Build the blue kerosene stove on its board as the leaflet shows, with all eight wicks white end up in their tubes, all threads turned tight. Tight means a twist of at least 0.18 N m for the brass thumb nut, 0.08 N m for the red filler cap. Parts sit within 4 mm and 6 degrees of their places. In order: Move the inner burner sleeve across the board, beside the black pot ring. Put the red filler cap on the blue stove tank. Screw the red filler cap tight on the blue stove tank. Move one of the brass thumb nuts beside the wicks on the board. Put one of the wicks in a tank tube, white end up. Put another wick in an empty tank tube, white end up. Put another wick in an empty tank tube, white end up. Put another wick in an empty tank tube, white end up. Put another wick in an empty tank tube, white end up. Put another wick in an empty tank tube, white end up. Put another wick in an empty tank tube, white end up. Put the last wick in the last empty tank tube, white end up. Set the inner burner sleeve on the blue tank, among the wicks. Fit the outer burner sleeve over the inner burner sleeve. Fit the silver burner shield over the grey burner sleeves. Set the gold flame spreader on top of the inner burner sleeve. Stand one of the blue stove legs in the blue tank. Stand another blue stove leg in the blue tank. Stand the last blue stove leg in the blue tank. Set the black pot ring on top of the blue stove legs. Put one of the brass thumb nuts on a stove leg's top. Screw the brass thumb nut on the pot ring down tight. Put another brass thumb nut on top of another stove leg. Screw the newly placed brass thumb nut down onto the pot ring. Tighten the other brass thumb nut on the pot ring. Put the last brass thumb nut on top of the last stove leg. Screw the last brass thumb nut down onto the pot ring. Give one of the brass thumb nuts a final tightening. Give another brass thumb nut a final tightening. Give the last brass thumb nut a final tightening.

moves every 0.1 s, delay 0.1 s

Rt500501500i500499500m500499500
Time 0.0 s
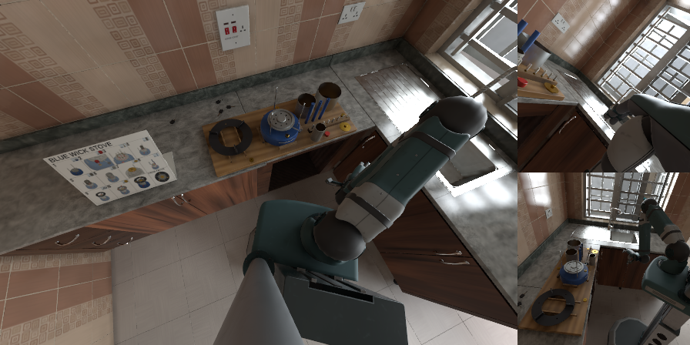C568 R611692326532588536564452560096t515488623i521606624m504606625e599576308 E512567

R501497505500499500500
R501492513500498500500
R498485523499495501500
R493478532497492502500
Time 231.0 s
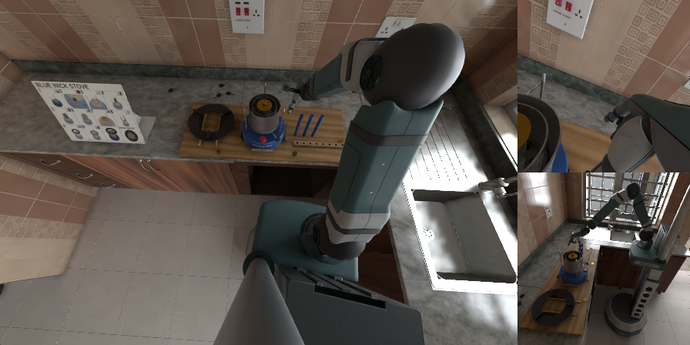C568 R536650397474596513533496594068t515489623i516601625m506544578e545540299 E512567

Rm500500497
hold
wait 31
R504504497500502501500t500515501i499489500
R509508494500503501500t500517499
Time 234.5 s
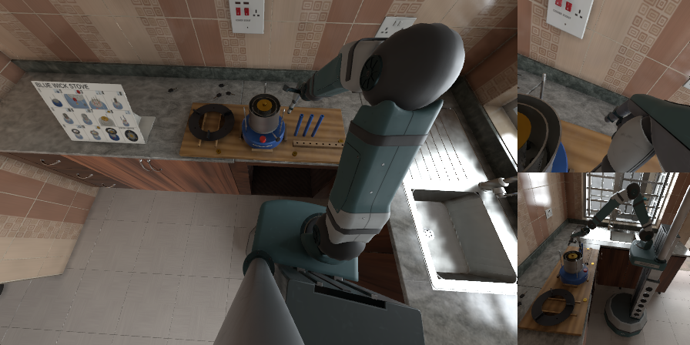C568 R536650397474596513533496594069t515489623i516601625m506544574e545540299 E512567

R515513490501505501500t501516496i500490499
R519518488501506502500t500511490i500491489
R521520487501506502500t501511484i501488482
R520519488501506501500t501511487i501489484
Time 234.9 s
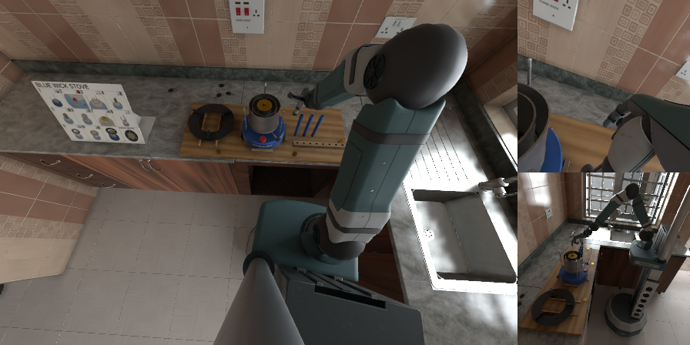C568 R543656393473595516540496591040t515509618i515585620m506544574e546541300 E512567

R515516491500504501500t501512491i501491491
R510512494500503501500t501509498i501493499
R505507497t500503499i501497499m500500499
Rt500502500i500496500m500500501
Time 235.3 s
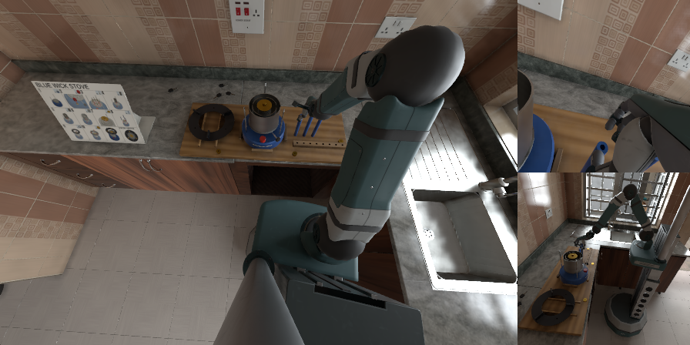C568 R548662390472594518545496589021t517522607i517572608m506544574e549543302 E512567

Ri500496500
Rm500500501
Rt500501500i500499500
R501501500t500501499i500498499m500500499
R501505500t500500499
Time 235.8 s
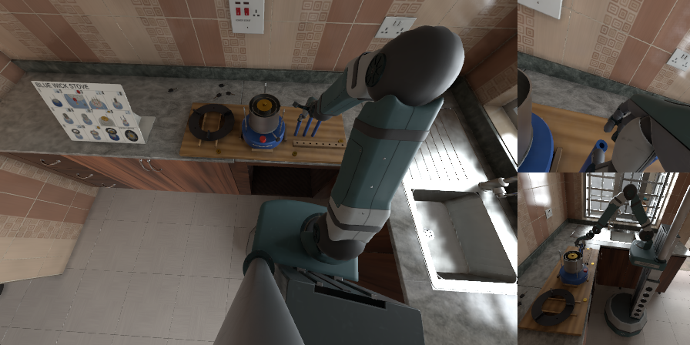C568 R548662390472594518545496589018t517523607i517569608m506544575e549543302 E512567

R502510499t500502499i500496499m500500498
R502513499t500501500i500499500m500499500
R501512499500500500500i500501501m500500501
R500507500
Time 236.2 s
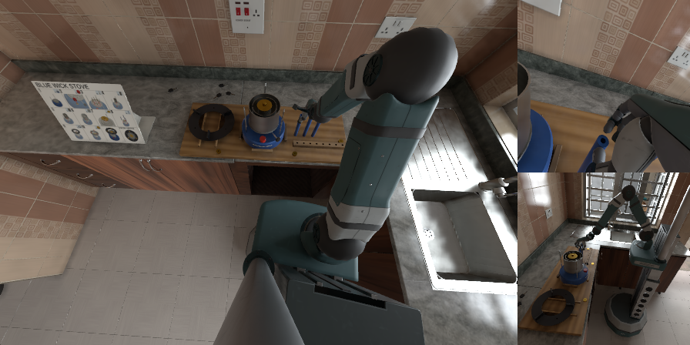C568 R549666389473594518546496589015t517525606i517566607m506544573e549545305 E512567

hold
Ri500501500
hold
Rt501504501i501495500
hold
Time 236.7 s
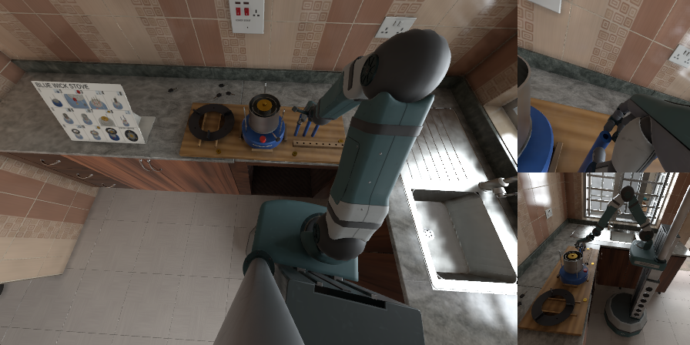C568 R549668389473594518546496589015t517526606i517568608m506544574e549546306 E512567

Rt501504500i500495500
Rt500503500i500494500
Ri500495500
Rt500502500i501494500
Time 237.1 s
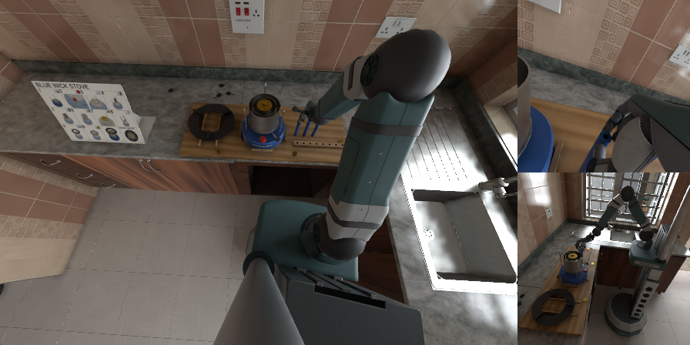C568 R549668389473594518546496589008t517530607i518562608m506544574e549546306 E512567

Rt501503500i501494500
Rt500500499i500498499m500500499
Rt500502498i500497497m500500497
hold
R501499500t501505498i501495498m500500497
R501491500t500504499m500500497
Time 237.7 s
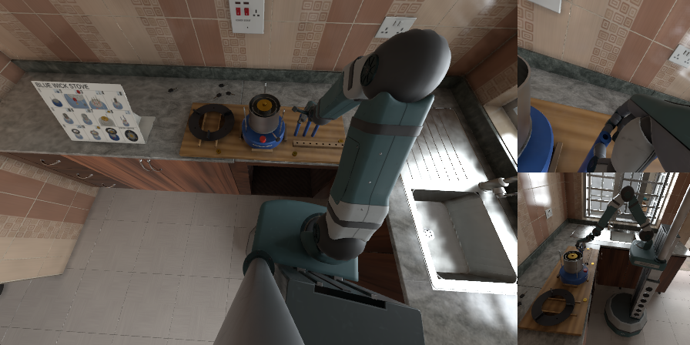C568 R549668389473594518546496589005t518531606i518559608m506544572e549546306 E512567

R500481501m500500497
R495472505500499500500m500500497
R491465511500498500500
R485460520500497500500m500500497
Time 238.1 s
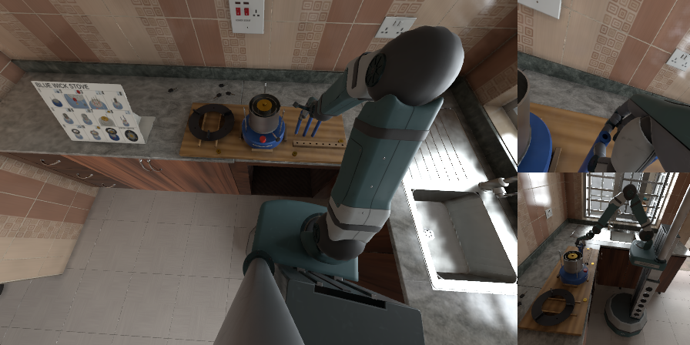C568 R548661390472594518545496589005t518532607i518559609m506544569e549542302 E512567

R481456525500496500500
R478454527500496500500
R478453528500496500500m500501498
R478454528500496500500
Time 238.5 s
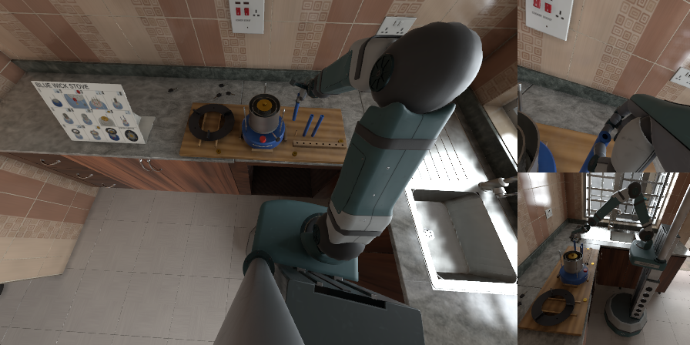C568 R540641401471594516540496592005t518532607i518559609m506544566e545538295 E512567

R478454528500496500500
R474456526500495500500
R470457523500495500500
R463461518501494501500
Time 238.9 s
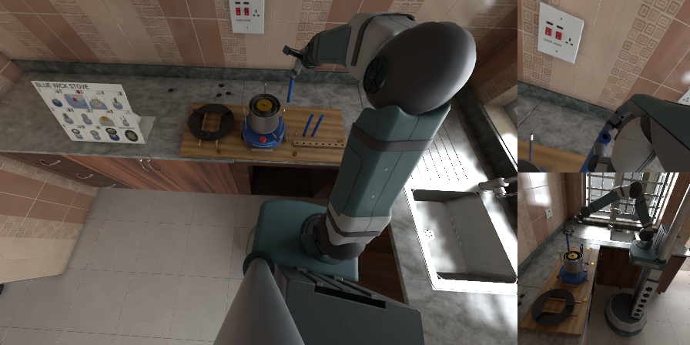C568 R530622413471595514534497594005t518532607i518559609m506545564e543539296 E512567

R458465513501493501500
R455470508500492500500
R457476505500493500500
R467487502500495501500
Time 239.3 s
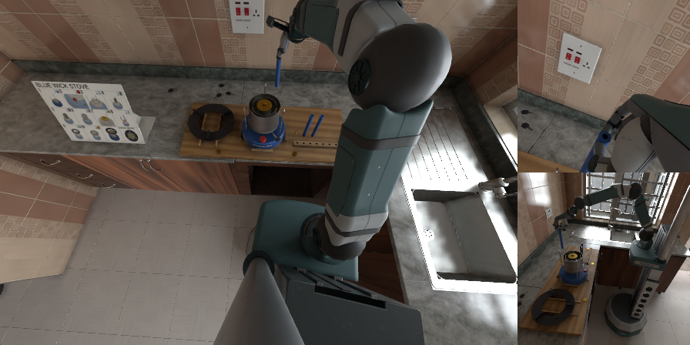C568 R516609418470595512525496597005t518532607i518559609m506545564e539540298 E512567

R479498501500497501500
R490502500
R496501500501499500500
hold
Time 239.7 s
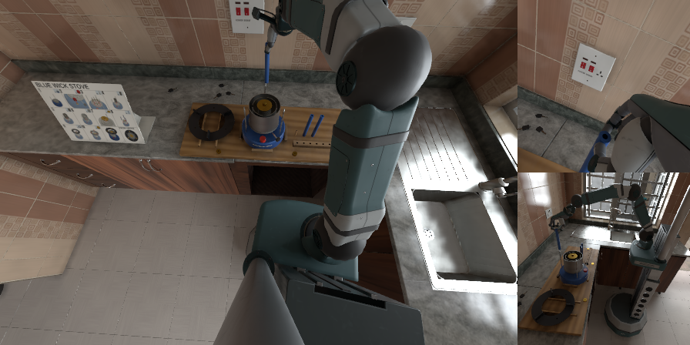C568 R506606418469594510520497598005t518532607i518559609m506545564e536541299 E512567

hold
R500501499500501501500
R501502499500502502500
R501503499501502502500
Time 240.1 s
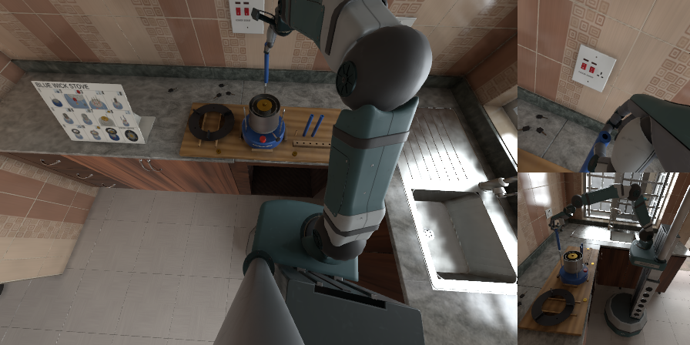C568 R506606418468594511520496598005t518532607i518559609m506545564e536541299 E512567

R501504500501502502500
R501506500
R500508500
R500509500
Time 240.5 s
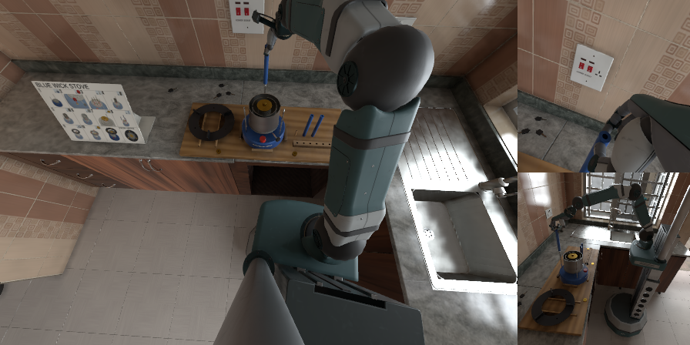C568 R506608418466593512523496597005t518532607i518559609m506545564e536541299 E512567

R500508500
R500505499
hold
R500500500
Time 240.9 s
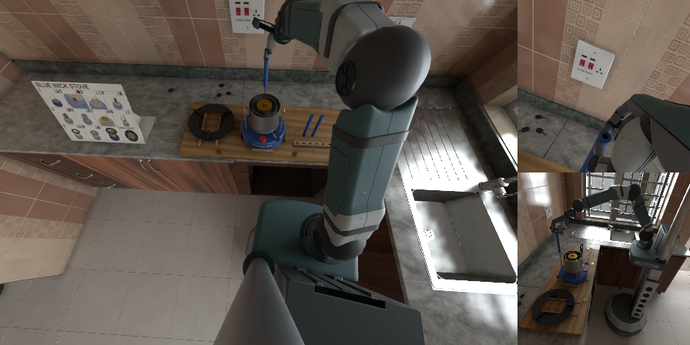C568 R506611418466593512523496597005t518532607i518559609m506545564e536541299 E512567

hold
R501501500
R501509500
R500519500
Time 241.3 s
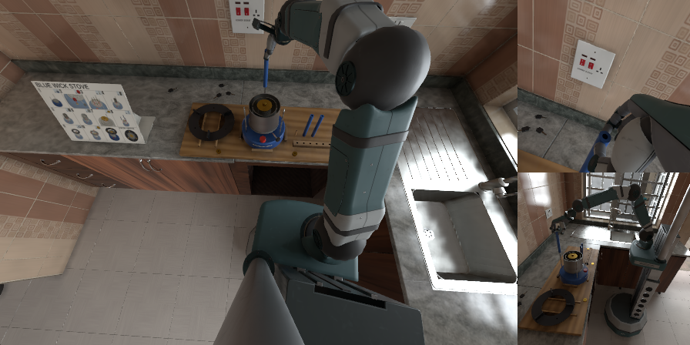C568 R506612418466593512523496597005t518532607i518559609m506545564e536541299 E512567

R500530500
R500538500
R500542500
R500542500
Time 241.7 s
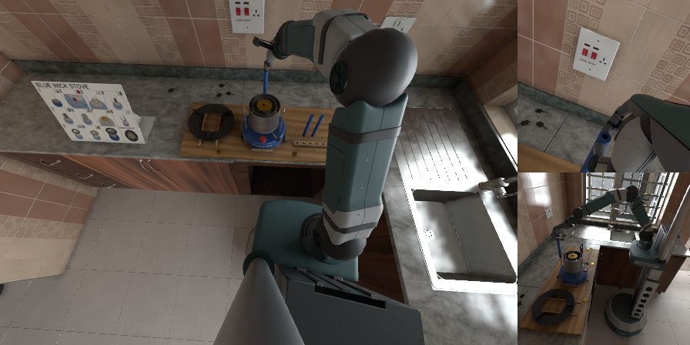C568 R506625418466593512523496597005t518532607i518559609m506545564e536544302 E512567

R500541500
R500541499
R500536499
R501530500
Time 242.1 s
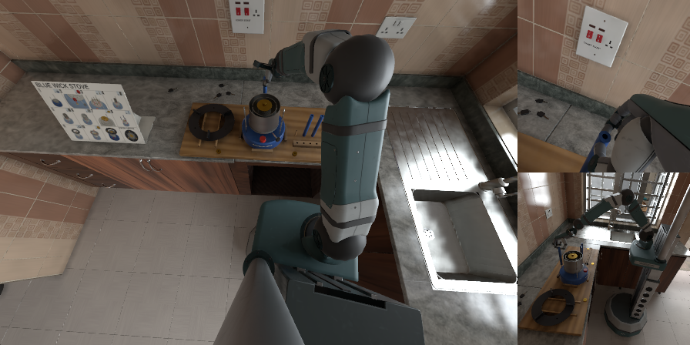C568 R505643418466593512523496597005t518532607i518559609m506545564e534549309 E512567

R501522500
R501515500
R500507500
hold
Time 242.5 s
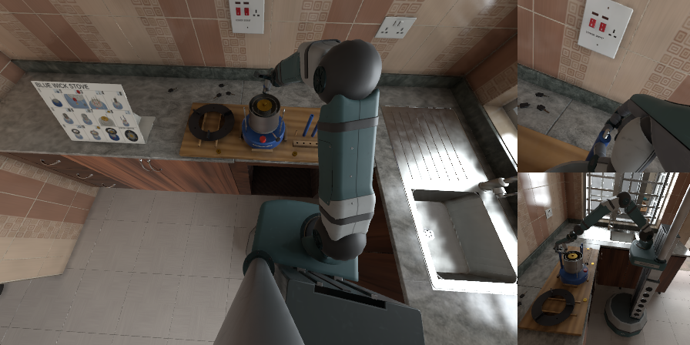C568 R506651418466593512523496597005t518532607i518559609m506545564e534552313 E512567

hold
Rt500501499i501497498
Rt500499500i500499500
Rt500498500i500502500
Rt500495501i499504500
Rt499492499i499511499m500499502
Rt499492500m500499505
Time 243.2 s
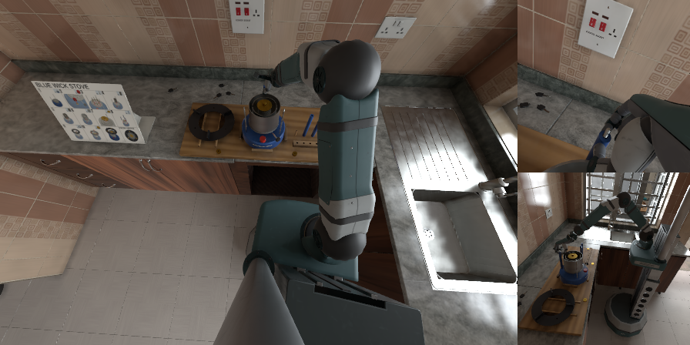C568 R506651418466593512523496597010t518528607i518562609m506545564e534553313 E512567

Rt499498499i499506499m500499507
Rt500501500i500501500m500500506
R501496499i500499500m500500505
R503488498
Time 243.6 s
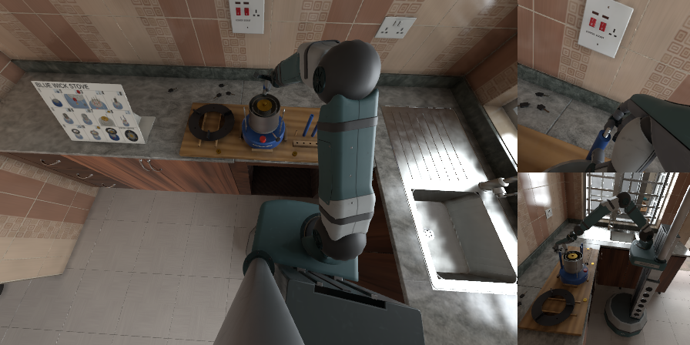C568 R506651418466593512523496597018t517524607i517570608m506544571e534553313 E512567

R513487493500501499500
R526494485499503499500m500500501
R537503480499504498500
R543509477499504498500
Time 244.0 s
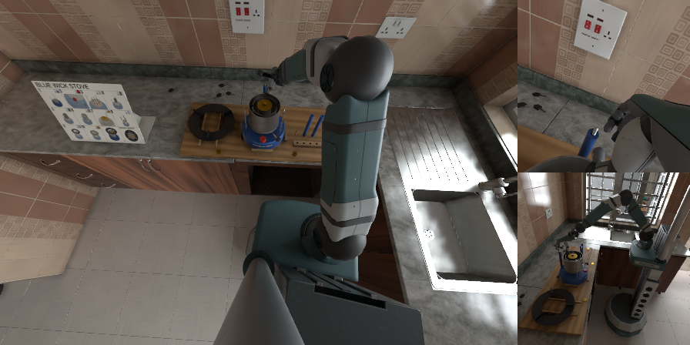C568 R511648415467594513525496597016t517525607i517569608m506544574e536549309 E512567

R546512476499505497500
R546513476499505497500
R547513476499506497500
R547514475499506497500
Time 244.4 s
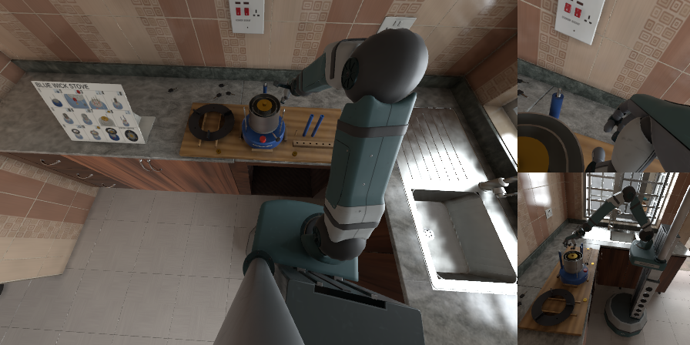C568 R529652405471595514531496595016t517525607i517569608m506544574e542545305 E512567

R547514475498506497500
R547514476498507498500
R544515478499507498500
R539518481499506498500
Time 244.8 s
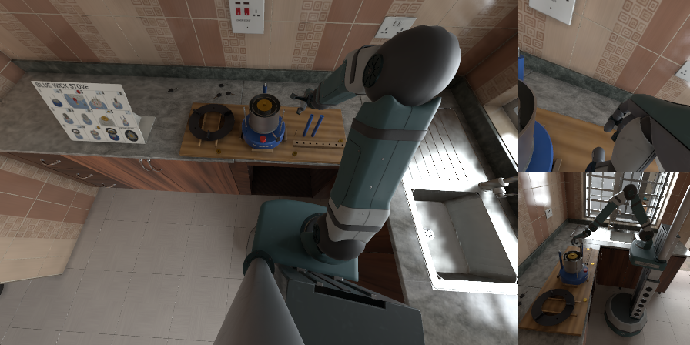C568 R550659393476596515541496591016t517525607i517569608m506544574e550543302 E512567

R530519487499505499500
R517519494
R508515498
R503507499
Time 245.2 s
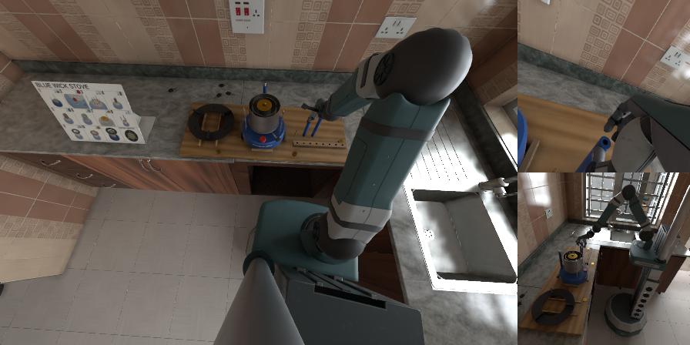C568 R560666389478596516546496589016t517525607i517569608m506544574e553545304 E512567

R502501499500500500500
R501500499
hold
Rt500505500i500495500
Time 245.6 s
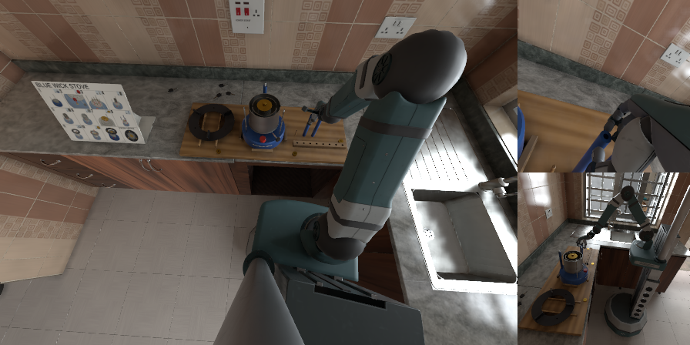C568 R561668388479596515546496588016t517525607i517569608m506544574e554545305 E512567

hold
Ri501495500
Ri501495500
Ri501495500
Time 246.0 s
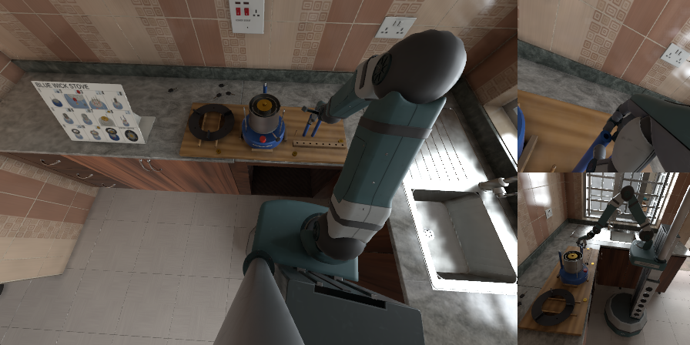C568 R561668388479596515546496588010t517529607i518564608m506544574e554545305 E512567

Rt500497500i500495500
Ri500495500
Ri500494500
Ri501494500
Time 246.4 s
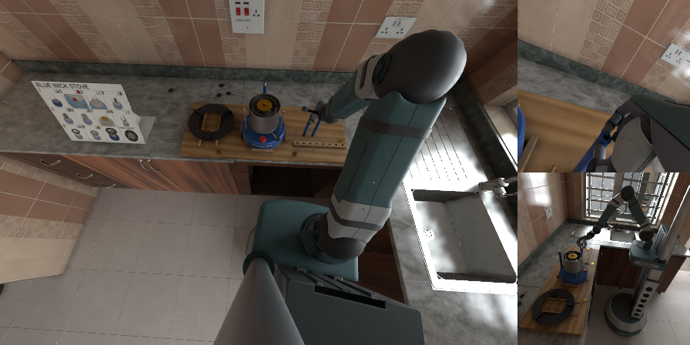C568 R561668388479596515546496588008t517528607i518558608m506544574e554545305 E512567

Rt500501499i500499499
Rt501504499i501499498m500500498
Rt501505498i501498497m500500497
R500495500
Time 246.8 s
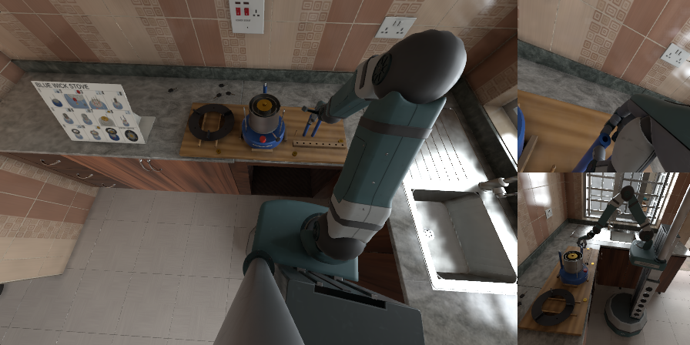C568 R561668388479596515546496588007t517528606i519556608m506544574e554545305 E512567

R500487500t500503499i500495498m500500497
R497478501500499500500i500495498m500500497
R492471502500498500500m500500497
R484466505500497500500m500500497
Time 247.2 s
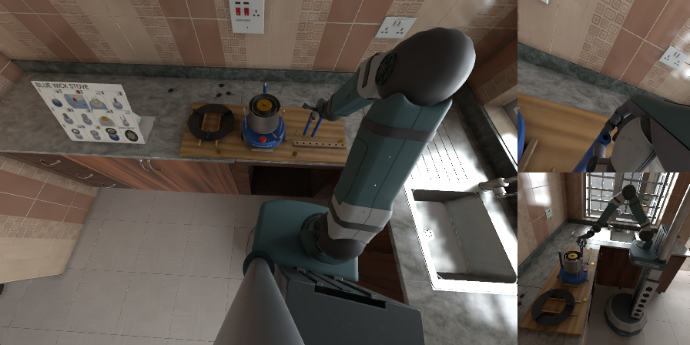C568 R560663389479597515546496589006t518530607i518558609m506544570e553543302 E512567

R476461507500495500500
R470458509500493500500m500500497
R468456510500493500500
R467457510499493500500
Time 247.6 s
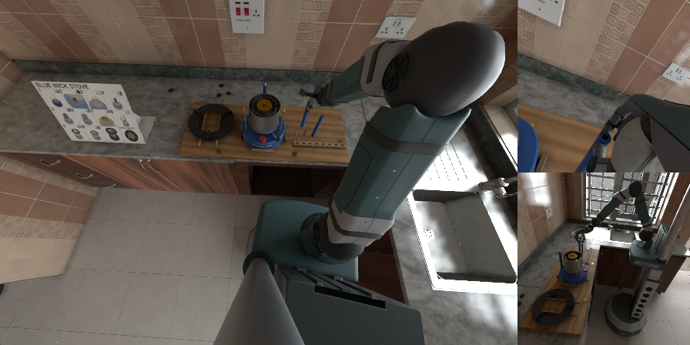C568 R550645392478597514539496592005t518530607i518558609m507544566e548536291 E512567

R467457510500494500500
R467457510500494501500
R467456509500494500500
R465457508500493500500
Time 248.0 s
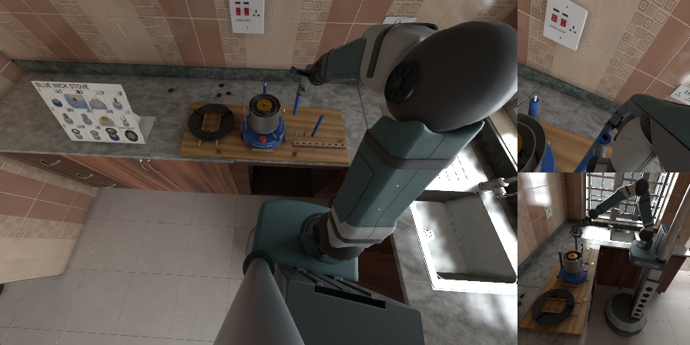C568 R539629395477597512531496595005t518530607i518558609m507544565e545534286 E512567

R463459507500493500500
R460464502500492500500
R455472495500491500500
R451481487500491501500
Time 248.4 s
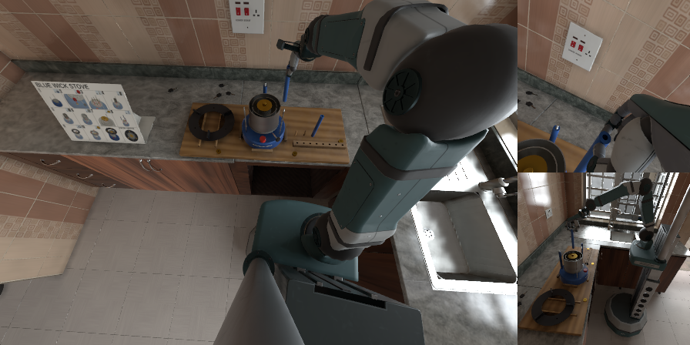C568 R524612398476597509521496598005t518530607i518558609m507544565e542532282 E512567

R449488482500490501500
R448492480500489500500
R448494479500489500500
R450494479500490501500
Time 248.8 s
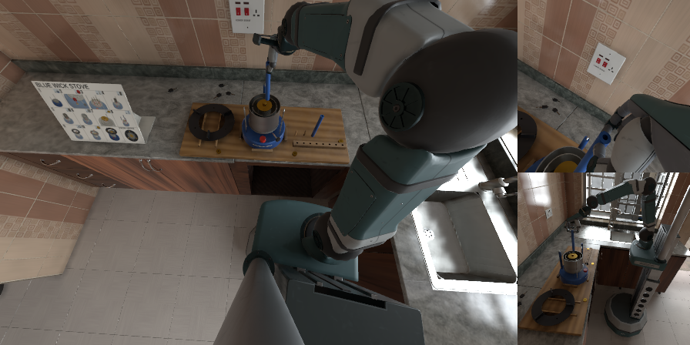C568 R504606392475597506507496600005t518530607i518558609m507544565e539531278 E512567

R453495480500491501500
R462499484499492500500
R475505490499495500500
R486507495
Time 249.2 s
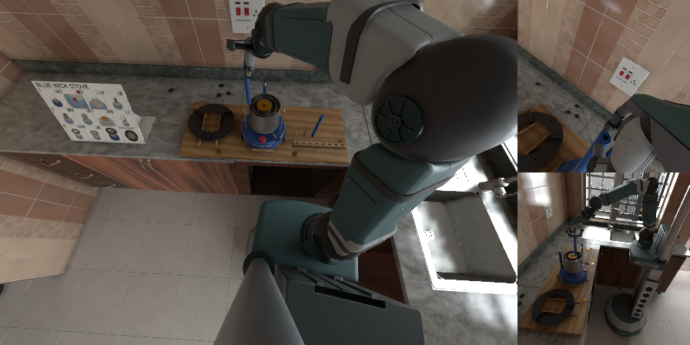C568 R484604384475597501492496600005t518530607i518558609m507544565e536531276 E512567

R494504497500499501500
Rt498502498m500501499
hold
hold
